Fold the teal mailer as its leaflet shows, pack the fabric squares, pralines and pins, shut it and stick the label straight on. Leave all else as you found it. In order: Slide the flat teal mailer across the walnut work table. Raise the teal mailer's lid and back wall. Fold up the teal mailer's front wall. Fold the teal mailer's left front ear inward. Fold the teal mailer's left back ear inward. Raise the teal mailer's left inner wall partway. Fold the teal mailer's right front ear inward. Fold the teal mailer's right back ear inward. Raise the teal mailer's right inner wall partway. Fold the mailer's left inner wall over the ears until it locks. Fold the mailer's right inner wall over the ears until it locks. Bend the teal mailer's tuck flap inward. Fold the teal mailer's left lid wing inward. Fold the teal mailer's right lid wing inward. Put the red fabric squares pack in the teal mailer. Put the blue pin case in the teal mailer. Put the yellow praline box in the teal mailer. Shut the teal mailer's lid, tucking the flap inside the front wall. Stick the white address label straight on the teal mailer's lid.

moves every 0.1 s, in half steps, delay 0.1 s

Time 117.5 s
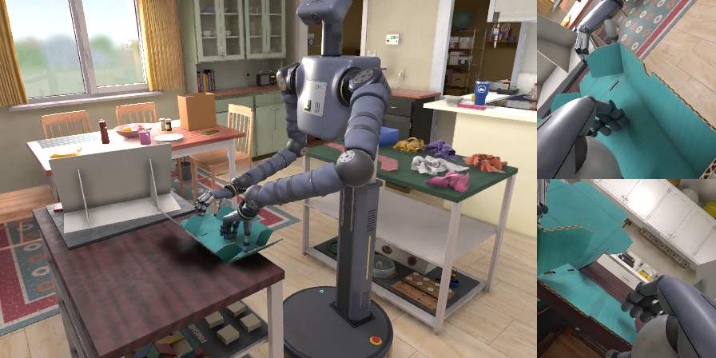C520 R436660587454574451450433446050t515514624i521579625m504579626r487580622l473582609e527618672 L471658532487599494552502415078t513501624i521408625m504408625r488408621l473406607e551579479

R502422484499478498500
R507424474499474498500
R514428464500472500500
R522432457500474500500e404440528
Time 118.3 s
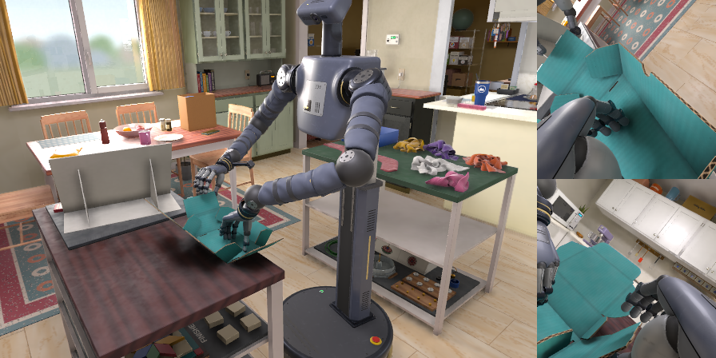C520 R444630573474574438473433431051t514513624i521579625m504579626r487580622l473582609e483595694 L471658532487599494553501415078t513501624i521408625m504408625r488408621l473406607e551579479

R546484436500480500500t501502500e443482461
R544492437500484500500t501503500e457494457
R527498458t502503500
hold
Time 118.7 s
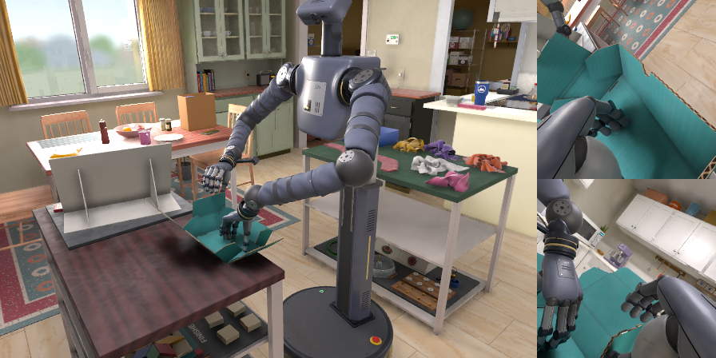C520 R454626560484574435483433428051t514514624i521579625m504579626r487580622l473582609e471590686 L471658532487599494553501415078t513501624i521408625m504408625r488408621l473406607e551579479

hold
R494502502
R478506522500506500500
R461510543500512500500
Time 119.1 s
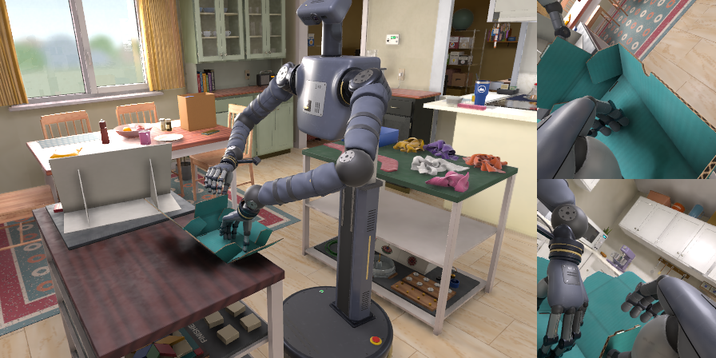C520 R455626559485574435484433427049t515515624i521579625m504579626r487580622l473582609e470590685 L471658532487599494553501415078t513501624i521408625m504408625r488408621l473406607e551579479

R455516554500516500500
R452522554500518500500t501499500
R456532549499520498500
R460540544499522498500
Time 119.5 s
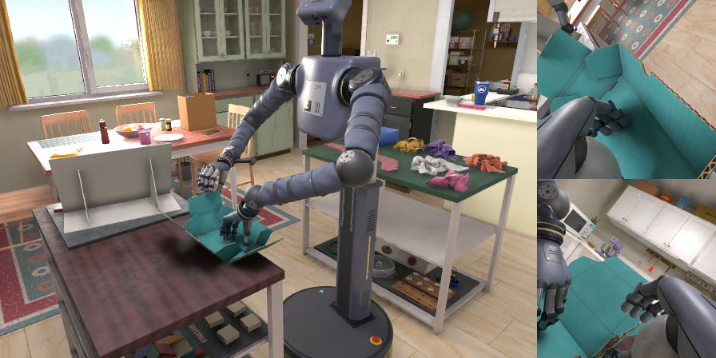C520 R446628570478574437476433430048t515516624i521579625m504579626r487580622l473582609e478592693 L471658532487599494553501415078t513501624i521408625m504408625r488408621l473406607e551579479

R463546542502524499500t500499500
R467548537503522501500t499499500
R478532522501514502500
R492514506500506500500
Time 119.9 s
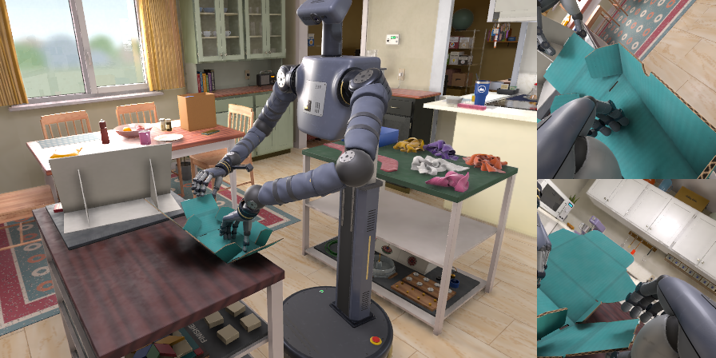C520 R438637580468574441464433435049t516515624i521579625m504579626r487580622l473582609e492600695 L471658532487599494553501415078t513501624i521408625m504408625r488408621l473406607e551579479

hold
hold
R481488503497486507500t500504500i500496500m500495500r500496500l500497500
R466476511493472514500t500505500i500495500r500495500l500496500e525522483
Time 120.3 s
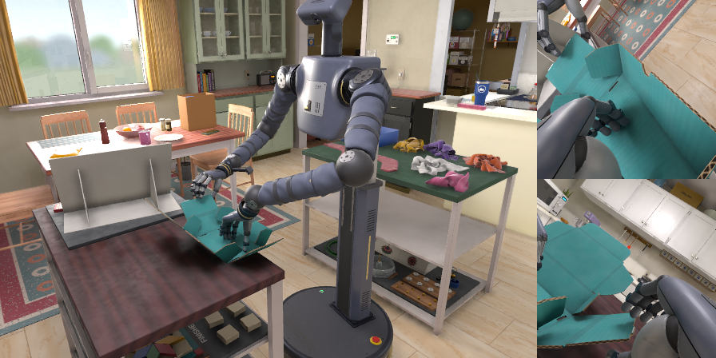C520 R437639581466574442463433436050t515515624i521579625m504579626r487580622l473582609e495601694 L471658532487599494553501415078t513501624i521408625m504408625r488408621l473406607e551579479

R468474509494468516500i500495500m500494500r500495500
R470468498495470518500t500504500i500495500m500496500r500495500l500496500
R478468481499470520500t500502500i500499500m500499500l500496500
R488472467502470521500t500510498i500495499m500497499l500496500
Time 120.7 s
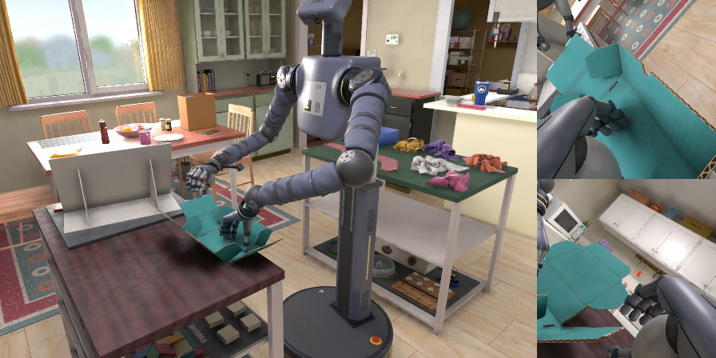C520 R432632582471568432486427433039t515519624i521573625m504573626r487574622l473578609e496605690 L471658532487599493553501415078t513501624i521408625m504408625r488408621l473406607e551579479

R497482456505470518500t500502500i500499500m500498500
R505492446509470518500t500508498i500495499m500496499
R510506436515468519500t500497501i500501501m500501500
R511518430521468517500m500501500
